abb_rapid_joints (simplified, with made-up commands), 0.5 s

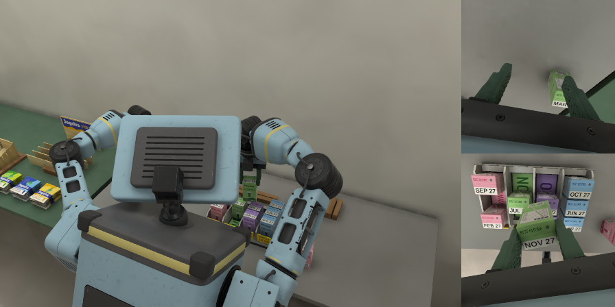R joints 151 11 -110 82 -57 83 47, 519 -23 212, 0 0 -100, 28 -96 0, 46. L joints 133 58 -102 77 97 -91 45, 570 447 120, 0 -1 -100, -45 90 -1, 72. Torso joints 369. Base. Camera -403 -454 1104, 70 38 -61, 44 -90 -5
T_ROB_R: MoveAbsJ [151.2,10.9,-109.9,82.0,-57.3,82.6,47.5], v10, fine, tool0;
T_ROB_R: g_MoveTo 46.0;
T_ROB_L: MoveAbsJ [133.3,57.9,-102.3,77.2,97.5,-90.6,45.1], v10, fine, tool0;
T_ROB_L: g_MoveTo 71.9;
Set_torso [368.5];
Set_base [0.0,0.0,0.0];

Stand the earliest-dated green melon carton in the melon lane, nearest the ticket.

T_ROB_R: MoveAbsJ [148.1,0.1,-112.8,65.2,-54.8,83.6,56.6], v150, fine, tool0;
T_ROB_R: g_MoveTo 42.6;
T_ROB_L: MoveAbsJ [131.5,58.0,-102.0,63.9,96.3,-91.0,33.8], v200, fine, tool0;
Set_torso [369.8];
Set_base [0.2,0.0,0.0];
